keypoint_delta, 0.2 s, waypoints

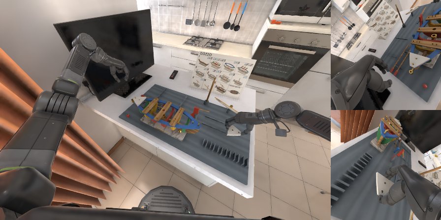R 374 506 322, 0 100 1, -87 0 50, 58, tips 15 11 124, 24 83 126, 6 84 125, -10 42 56, -22 41 51. L -256 352 579, 0 100 0, -84 0 -55, 25, tips 15 -27 124, 24 -66 125, 6 -67 125, -10 -41 66, -21 -39 60. Base. Head 3 47. Camera 1487, 0 73 68, 100 0 0

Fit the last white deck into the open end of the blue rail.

R442462502487499508513499493t501510500i499495500m500495500r500500500l500500500 L500500501504501502496501497t500500500i500500500m500500500r500500500l500500500 B500500500 E500500
